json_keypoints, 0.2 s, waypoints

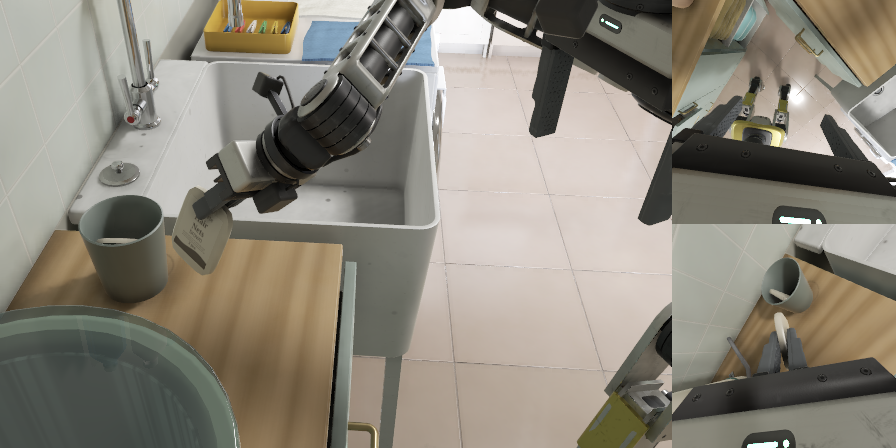R 554 -389 190, 56 -46 -70, -83 -39 -40, 11. L 335 -64 398, 0 0 -100, 0 -100 0, 110. Camera 680 230 668, -33 -70 -63, -91 41 1
{"right": {"points": [487.5, -333.8, 273.8, 566.8, -382.5, 196.5, 541.4, -394.5, 184.1]}, "left": {"points": [335.0, -63.5, 517.6, 334.9, -128.6, 397.7, 334.9, 1.4, 397.6]}}

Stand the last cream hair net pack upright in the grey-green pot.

{"right": {"points": [498.5, -365.1, 292.0, 577.8, -403.5, 209.3, 555.0, -418.5, 199.5]}, "left": {"points": [335.1, -63.5, 517.5, 335.0, -128.5, 397.6, 335.1, 1.5, 397.5]}}
